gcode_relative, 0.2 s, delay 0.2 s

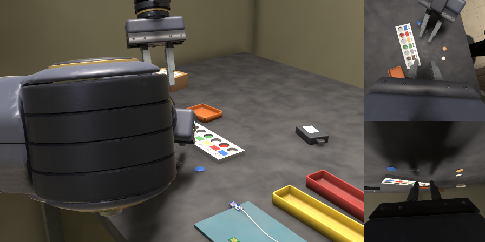R 491 -22 35, 43 65 -63, -83 56 1, 28. L 509 80 111, -7 -41 -91, -99 16 1, 30. Camera 237 -725 393, 33 85 -40, 93 -38 -3

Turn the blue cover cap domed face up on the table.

T1 G91 G1 X-1.1 Y-5.3 Z-1.9 A1.0 B-0.9 C0.0 S30.0
T2 G91 G1 X0.1 Y0.4 Z-0.1
